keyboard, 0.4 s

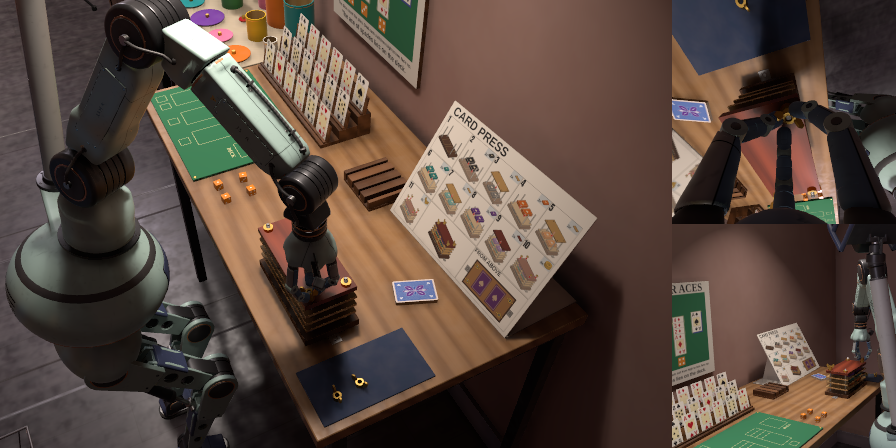R -46 937 775, -1 100 0, -95 -1 32, 13, tips 0 -10 146, 21 3 148, -10 6 142. Base. Camera 1079, 0 71 71, 100 0 0

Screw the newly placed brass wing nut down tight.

> r1 q13 z11 thumb 0 -17 4 index 19 5 6 middle -8 4 4 B 0 0 -0.1
